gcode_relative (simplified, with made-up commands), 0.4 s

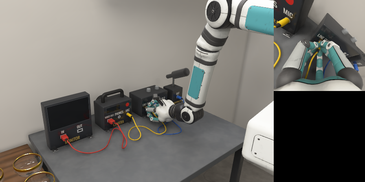R 734 -184 47, 95 -9 -30, -18 -94 -29, 6, tips 0 -10 143, 9 -3 147, 6 8 144, -7 11 145, -12 -5 145. Base. Camera 35 603 573, 66 -65 -38, -70 -71 1

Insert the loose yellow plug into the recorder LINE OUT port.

G91 G1 X5.6 Y-0.7 Z0.8 A0.0 B0.0 C0.0 S0.0
M100 (little) -0.2 -2.5 0.1
M100 (base) -0.3 0.1 0.0
